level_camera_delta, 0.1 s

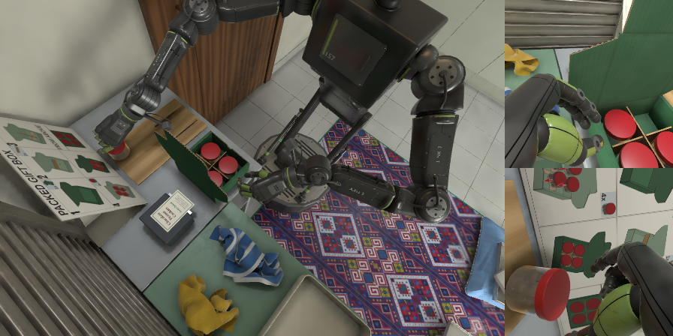R -396 762 413, -63 74 23, -36 -1 -93, 57, tips 15 -2 124, 15 96 125, 6 43 74, -10 40 65, -21 39 59. L 47 713 271, -53 71 46, 66 1 75, 13, tips 15 -33 125, 24 -61 126, 6 -61 126, -10 -41 66, -22 -39 60. Base. Camera 872, 9 91 40, 100 -10 0

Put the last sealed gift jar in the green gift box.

R500518501500500500489t500506500i500495501m500500500r500500500l500500500 L500500500500500500501i500500500m500499500r500500499l500500500
